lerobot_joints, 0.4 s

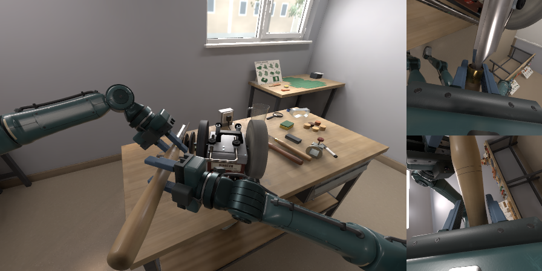R joints 58 15 -78 112 36 -17 122, 351 212 366, 12 99 -3, -11 -2 -99, 46. L joints 87 66 -82 104 118 -65 49, 471 202 333, 13 -65 -75, 24 -72 66, 26. Torso joints 490. Base. Head 16 32. Camera 116 25 639, 81 24 -54, 28 -96 0
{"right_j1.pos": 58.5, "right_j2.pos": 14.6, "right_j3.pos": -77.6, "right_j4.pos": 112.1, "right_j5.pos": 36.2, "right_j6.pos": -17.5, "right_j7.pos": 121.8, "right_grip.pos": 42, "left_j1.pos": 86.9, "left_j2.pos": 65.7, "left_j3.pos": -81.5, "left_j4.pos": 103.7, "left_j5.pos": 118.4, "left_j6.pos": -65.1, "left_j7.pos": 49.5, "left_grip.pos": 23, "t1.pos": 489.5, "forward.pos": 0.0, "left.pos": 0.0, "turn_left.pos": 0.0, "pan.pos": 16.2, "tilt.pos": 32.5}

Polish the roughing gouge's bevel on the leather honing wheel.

{"right_j1.pos": 58.1, "right_j2.pos": 19.2, "right_j3.pos": -77.6, "right_j4.pos": 116.8, "right_j5.pos": 34.8, "right_j6.pos": -17.7, "right_j7.pos": 124.1, "right_grip.pos": 42, "left_j1.pos": 80.8, "left_j2.pos": 69.0, "left_j3.pos": -81.5, "left_j4.pos": 106.8, "left_j5.pos": 131.2, "left_j6.pos": -50.4, "left_j7.pos": 39.8, "left_grip.pos": 0, "t1.pos": 487.3, "forward.pos": 0.0, "left.pos": 0.0, "turn_left.pos": 0.0, "pan.pos": 16.2, "tilt.pos": 32.5}
